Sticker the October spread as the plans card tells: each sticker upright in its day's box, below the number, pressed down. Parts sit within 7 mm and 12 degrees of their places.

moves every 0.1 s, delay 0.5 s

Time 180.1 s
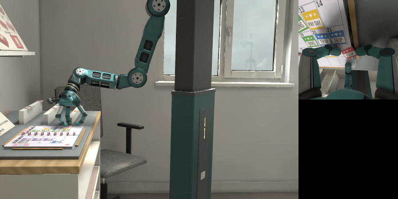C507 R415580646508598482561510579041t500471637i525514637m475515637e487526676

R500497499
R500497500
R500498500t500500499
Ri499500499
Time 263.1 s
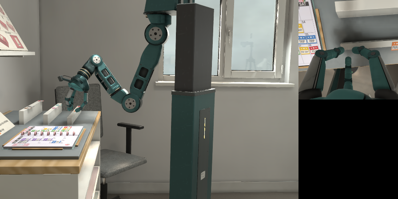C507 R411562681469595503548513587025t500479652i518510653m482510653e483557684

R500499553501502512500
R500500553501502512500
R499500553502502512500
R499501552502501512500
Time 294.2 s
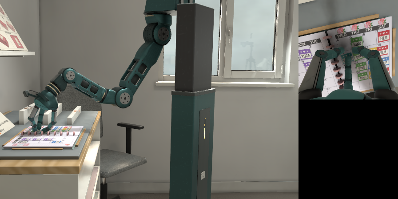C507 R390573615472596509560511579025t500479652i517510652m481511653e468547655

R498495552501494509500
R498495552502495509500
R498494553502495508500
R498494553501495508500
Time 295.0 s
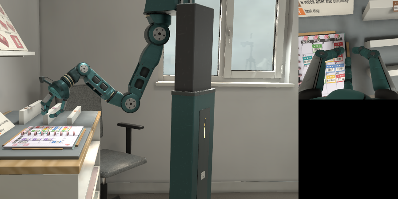C507 R388564655448585505543521588025t500479652i518510652m482511652e480556676

R497495552501495509500
R497495552501495509500
R497495551501495509500
R498499543501495508500
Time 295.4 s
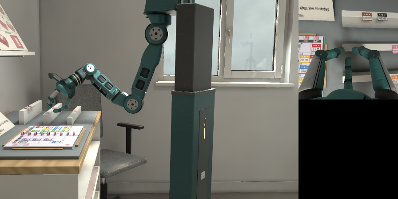C507 R387561678437578501532525591025t500479652i518510652m482511652e484557684

R499505533501496506500
R499513521501498503500
R499517511
R500513504
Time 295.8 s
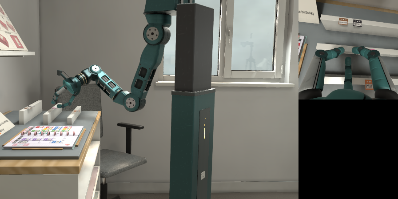C507 R386559700427568497522527594025t500479652i518510652m482510652e483556693

R500505501
hold
hold
R499503499
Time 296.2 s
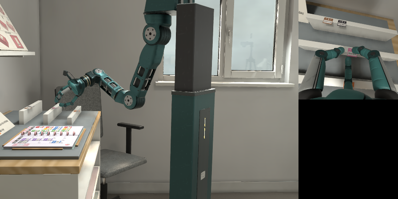C507 R386562713422563494515527595025t500479652i518510652m482510652e483555697

R498507499
R497508499500500501500
R496507500500500503500
R496505500500500505500
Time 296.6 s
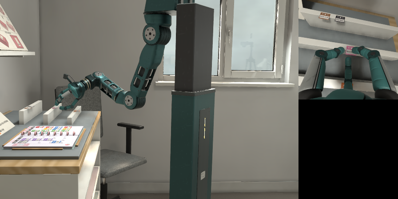C507 R386564714422563495515527595025t500479652i518510652m482510652e483555697

R496502500500500507500
R498499500499500506500
R500496500499500505500
R500493500
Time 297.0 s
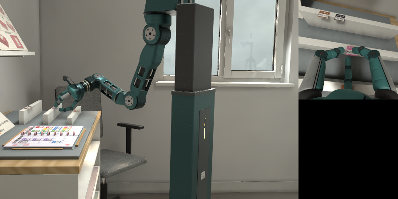C507 R385567714421561495515527595025t500479652i518510652m482510652e484555697

R500489500
R500478498
R502471493t500502500i498499500m502499500
R505475478501500498500i497498499m503498499
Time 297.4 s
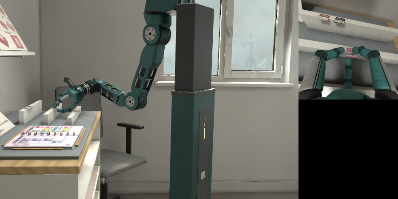C507 R383566714416554494512529595025t500479652i518510652m482511652e486556696

R508486461501499496500t500502499
R509496451500499496500t500501500i499500500m501500500
R510502449500499496500t500501499i498499499m502499499
R510504449501499495500t500500501i500500501m500500501
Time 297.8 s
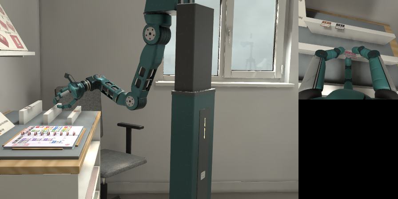C507 R384558712416554494512529595024t500480652i517510652m482510652e485556696

R510504449501499495500t500501500i498499500m502499500
R510504449500499496500
R510504449500499496500
R511505449500498495500i501501500m499500500
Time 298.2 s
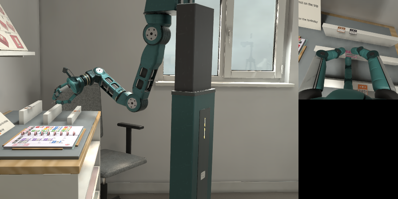C507 R387555693419559494513528595019t500482652i515509652m484509652e488558689

R511505449500498495500t500500501
R510504449500499495500
R510504449500499496500
R510504449500498496500
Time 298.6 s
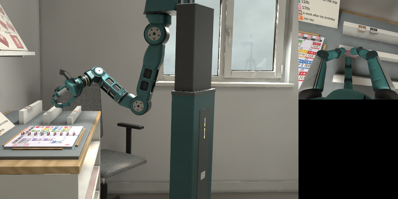C507 R391557671424564494514526596016t500483652i513508652m486508652e493559682

R510504449500498495500
R510504449501499495500
R510504449501499495500
R510504449500499496500
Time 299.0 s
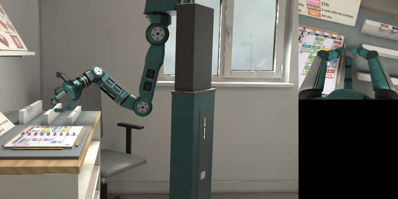C507 R396559649429570493514524596018t500482653i515509652m485509652e494560677

R510504449500499496500
R510505449500498495500
R510505450500498495500
R509506455500499495500
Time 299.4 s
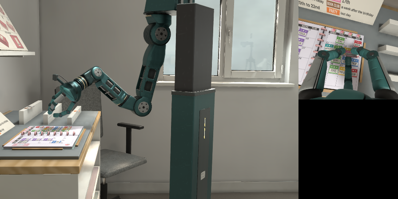C507 R400561626434575493514522597018t500482653i515509652m485509652e490559670

R508507462500499496500
R506512474
R504515485
R502511494
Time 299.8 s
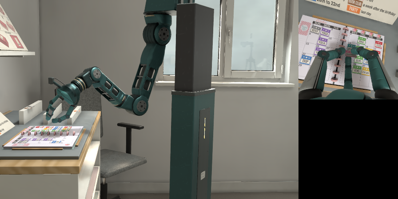C507 R404563604440579492514520597018t500482653i515509652m485509652e486556660

hold
hold
hold
R499505500501500491500
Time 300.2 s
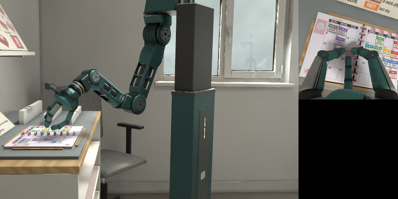C507 R407569592443582492514519597018t500482653i515509652m485509652e485554655

R499510500502500483500
R499511500503500481500
R501509500503500481500
R501505500503500480500
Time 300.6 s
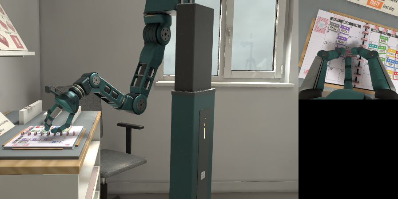C507 R407569591443582492514520597018t500482653i515509652m485509652e485554655

R499503500503500480500
R498502500503500481500
R497502500503500484500t500497499i503502500m498501500
R495499499501500496500t500497500i504502501m498501500
